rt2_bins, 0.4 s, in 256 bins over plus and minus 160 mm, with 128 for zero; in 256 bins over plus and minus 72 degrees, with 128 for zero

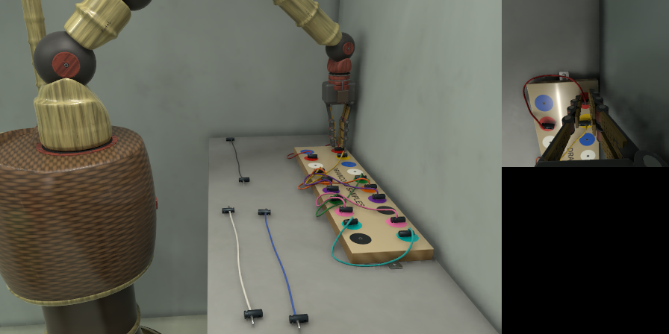R 771 8 58, 4 -2 -100, 95 -29 5, 14. Base. Camera 56 -1056 475, 35 86 -37, 93 -37 0

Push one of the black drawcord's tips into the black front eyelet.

0 89 127 165 128 128 128 178 128 128 128
